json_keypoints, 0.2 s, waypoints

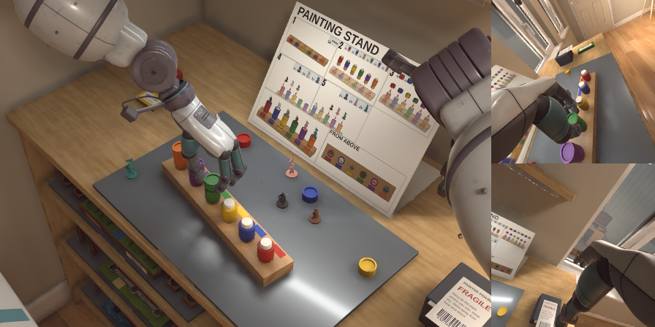R 704 -208 401, 12 1 -99, 99 -10 12, 119, tips 21 -14 152, 30 130 154, 6 130 155. L 572 239 100, 0 0 -100, -44 90 0, 22, tips 22 -36 153, 34 -78 154, 8 -80 154. Camera 55 -473 997, 46 55 -70, 76 -64 0
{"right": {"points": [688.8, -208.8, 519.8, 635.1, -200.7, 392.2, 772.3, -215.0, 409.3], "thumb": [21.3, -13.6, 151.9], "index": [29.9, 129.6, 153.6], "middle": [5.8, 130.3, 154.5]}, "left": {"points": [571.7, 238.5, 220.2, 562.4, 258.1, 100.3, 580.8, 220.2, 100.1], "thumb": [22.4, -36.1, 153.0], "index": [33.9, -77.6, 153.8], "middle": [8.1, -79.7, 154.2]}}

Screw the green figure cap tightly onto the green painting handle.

{"right": {"points": [690.3, -207.9, 519.2, 636.5, -199.8, 391.7, 773.7, -214.1, 408.6], "thumb": [21.2, -13.5, 151.9], "index": [30.0, 129.5, 153.6], "middle": [5.7, 130.2, 154.5]}, "left": {"points": [572.9, 240.1, 214.7, 569.6, 253.7, 94.7, 575.0, 226.7, 94.7], "thumb": [24.0, -65.0, 143.1], "index": [31.8, -65.9, 150.4], "middle": [8.3, -65.6, 148.7]}}
